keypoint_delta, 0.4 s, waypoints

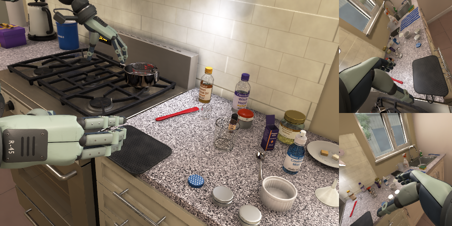R -100 206 330, 19 35 92, 98 -3 -19, 81, tips 13 -10 103, 18 89 104, 3 90 105, -11 90 102. L -165 292 810, 1 100 0, -100 1 5, 81, tips 13 10 103, 18 -89 104, 3 -89 105, -11 -90 102. Camera 581, 3 49 87, 100 -7 0

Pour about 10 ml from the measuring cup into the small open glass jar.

R499500499501501501501501501 L501511531524507478520489521
